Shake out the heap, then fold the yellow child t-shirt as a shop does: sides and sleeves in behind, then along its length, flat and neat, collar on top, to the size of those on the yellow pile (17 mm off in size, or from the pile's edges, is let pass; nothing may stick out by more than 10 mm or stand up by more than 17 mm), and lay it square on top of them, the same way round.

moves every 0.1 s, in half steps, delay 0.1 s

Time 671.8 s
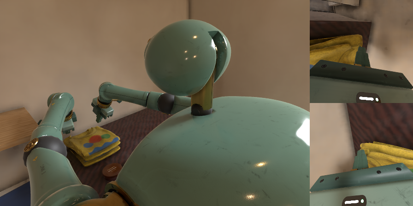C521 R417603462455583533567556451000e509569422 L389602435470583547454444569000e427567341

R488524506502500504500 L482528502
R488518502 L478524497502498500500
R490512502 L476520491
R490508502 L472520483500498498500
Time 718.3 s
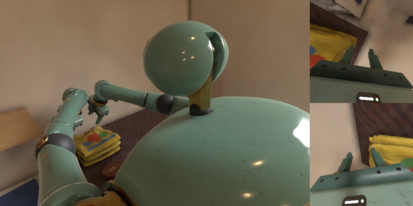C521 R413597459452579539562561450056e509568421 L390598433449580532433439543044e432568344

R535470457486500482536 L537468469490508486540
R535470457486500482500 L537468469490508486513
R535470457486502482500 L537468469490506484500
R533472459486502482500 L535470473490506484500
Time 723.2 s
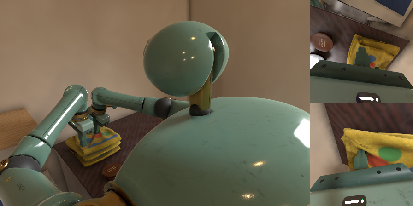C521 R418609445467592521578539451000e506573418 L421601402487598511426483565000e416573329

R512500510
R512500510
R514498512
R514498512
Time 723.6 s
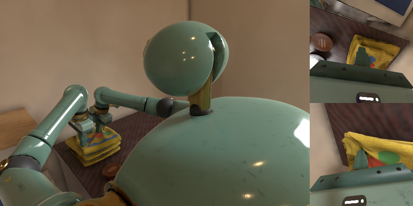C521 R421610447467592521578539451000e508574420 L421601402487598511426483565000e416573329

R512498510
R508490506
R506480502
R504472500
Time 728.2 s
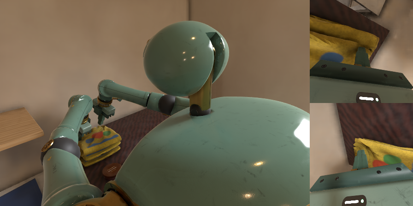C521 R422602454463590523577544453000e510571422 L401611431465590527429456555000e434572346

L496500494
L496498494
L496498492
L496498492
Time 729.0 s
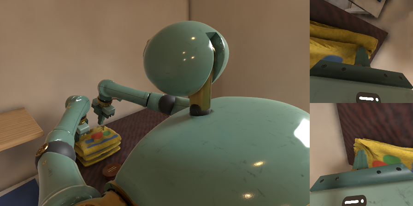C521 R422602454463590523577544453000e510571422 L400610429465590527429456555000e431573344

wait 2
R504496500 L502490498
R508494500 L502480498
R510492500 L502472498
R508492500 L504472498
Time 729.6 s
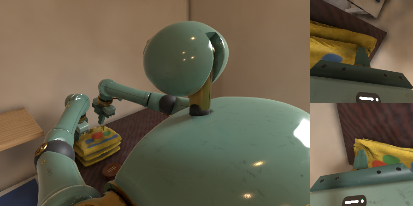C521 R423601454463590523577544453000e511571423 L400608429465590527429456555000e431572343

R508494500e510494508 L504474498
R508494500 L502476498
L502484498
hold
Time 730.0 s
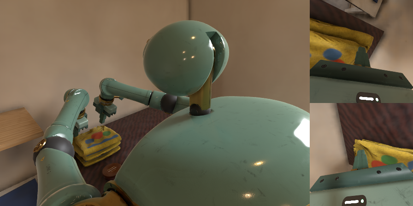C521 R425600454463590523577544453000e513570424 L400603429465590527429456555000e431569344

hold
hold
L502498500
hold
R504496498500500500540 L500498500502492498532
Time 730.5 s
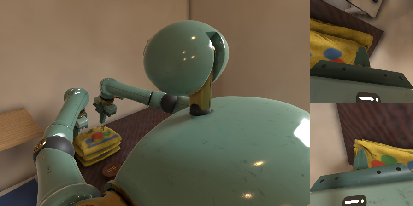C521 R425600454463590523577544453000e513570425 L400603429465590527429456555000e431569344

R506496498500500500540 L500498498508480496500
R508494500500500500540 L500498496512470494500
R506494500500500500540 L500498494512464494500
R506492498500500500540 L500496496512464494500
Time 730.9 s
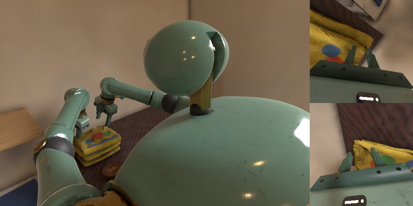C521 R426600454463590523577543453055e514570425 L400603429464589527422456544032e431570344

R508492498500500500529 L502496498514466494500
R508492498 L502498496514466494500
R508494498 L500498496514464492500
R506494498 L500498496512466492500
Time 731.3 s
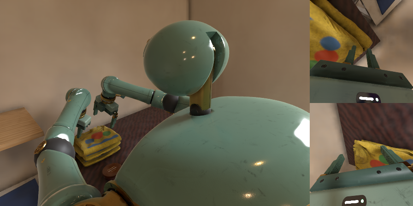C521 R427598454463590523577543453109e515570426 L400602428461589526411457514032e431571344

R508494500 L500498496512466494500
R508492500 L500498496512466494500
R508494498 L500498496514464494500
R508494498 L502496496512464494500
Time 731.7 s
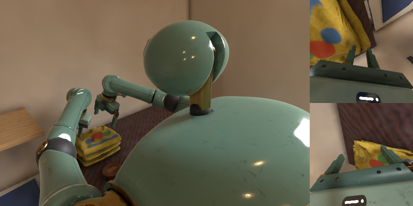C521 R428597454463590523577544453109e516570427 L400602427460588524408462488032e432571344

R508494500 L502498496512466494500
R506492500 L502498496512466494500
R506492498 L500498496514466494500
R506492498 L500496496514466494500
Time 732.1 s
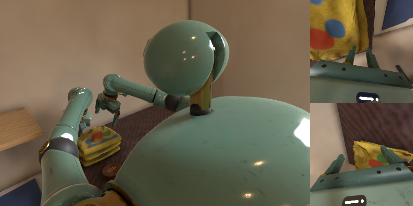C521 R430596454463590523577543453109e517570428 L400602427458588521413468461032e433571345

R508494498 L500498494512466492500
R508494498 L502498496512466492500e502492502
R508494498 L502496496514464494500
R508492500 L500498496514464494500
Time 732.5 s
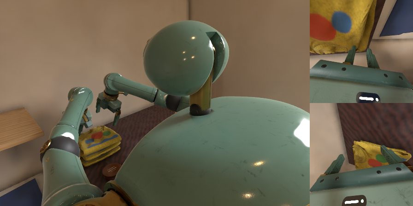C521 R431595453463590523577543453109e518570429 L400602426458589520423477441032e434571346

R508492500 L502498496512466494500
L502502496508474496500
L502508498504486498500
R502498498 L500514498502496498500
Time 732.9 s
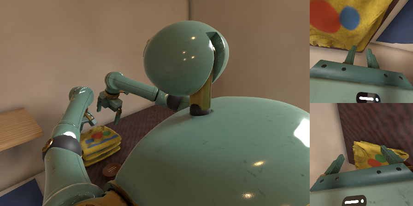C521 R432594454463590523577543453109e519570430 L400602425457589517438485423032e435570346

L498516498
L498516498
L500516500
L500514500
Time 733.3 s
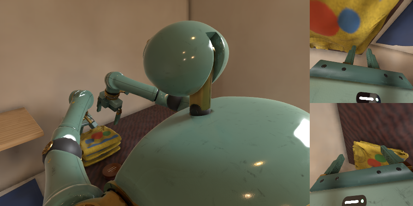C521 R432594453463590523577543453109e520570430 L400606425458589517440486421032e435572346

L502512500
L502510498
L502510498
L500510498
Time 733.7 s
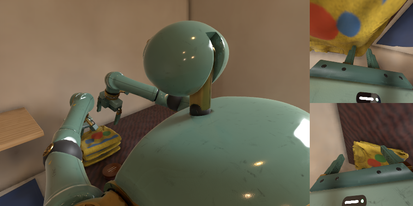C521 R432594453463590523577543453109e520570430 L400608425458589517440486422032e435574346

L500510500
L500506500
hold
hold
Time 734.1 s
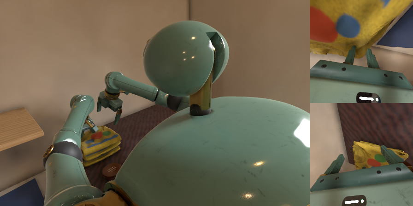C521 R432594453463590523577543453109e520570430 L400610425458589517440486422032e435575346

L500490500
L502478500
L502470500
L502472502
L498480512502500502500
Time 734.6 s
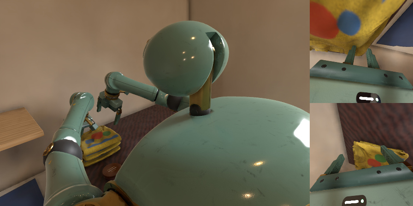C521 R432594453463590523577543453109e520570430 L400607426458589517439486422032e435573346

L495490524506502504500
L493496530506502504500
L495498530506500504500
L496500520504500504500
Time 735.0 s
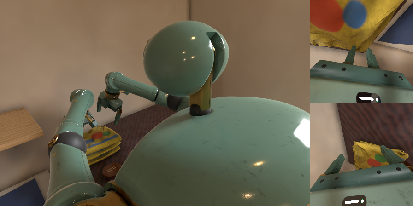C521 R432594453463590523577543453109e520570430 L399605430457588520439487422032e439568349

L498506508
L498510500
L500512500
L500510500
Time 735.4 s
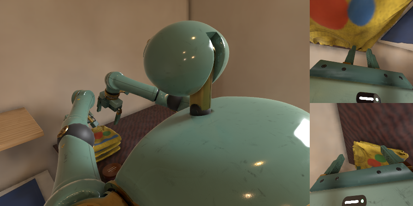C521 R432594453463590523577543453109e520570430 L398606432455587521439488421032e443565351

L502510500
L500510500
L500510500
L500510500
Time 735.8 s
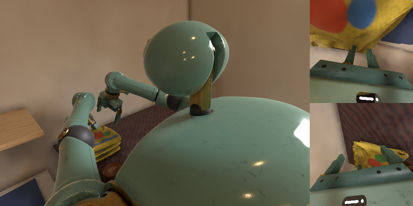C521 R432594453463590523577543453109e520570430 L398608432455587521439488421032e443566351

L500510500
hold
hold
hold
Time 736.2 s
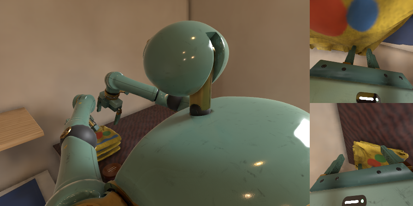C521 R432594453463590523577543453109e520570430 L398610433455587521439488421032e444566352

L500500498
hold
L502500498500500500497
L502500500
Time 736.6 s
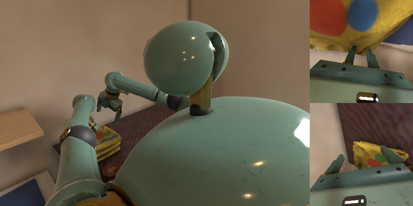C521 R432594453463590523577543453109e520570430 L398610433455587521439488421031e444566352

L502500502502500502497
hold
L502500500502500502497
hold
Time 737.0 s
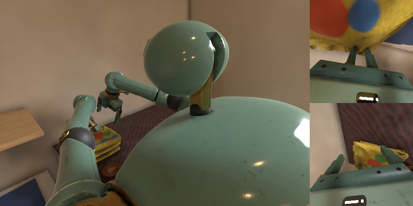C521 R432594453463590523577543453109e520570430 L398610433454586522439488421023e443567351

L502500502500500502497
L502498502
L504498502502500502497
hold
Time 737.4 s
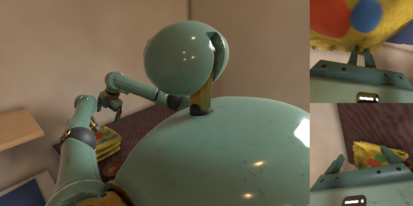C521 R432594453463590523577543453109e520570430 L399610434453586522440488421017e444567352

L502500500500500500497
L504498502500502500500
L504498502502502502497
L502500502
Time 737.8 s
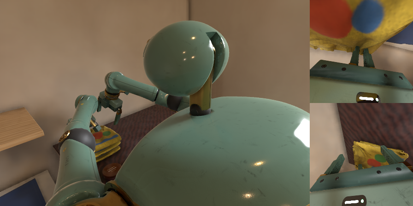C521 R432594453463590523577543453109e520570430 L399610434453585523439488422011e443568351

L502500500500500502497
L504498502
L502500502502500500497
L502500502502500500500
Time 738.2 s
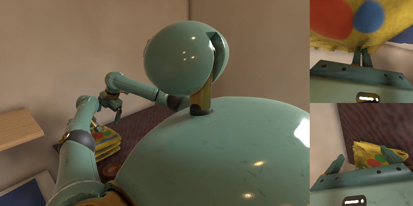C521 R432594453463590523577543453109e520570430 L399610435452585524439488422004e443569351

L502500500
L504498502500500502500
L504498502502500502500
L502500502502500502506
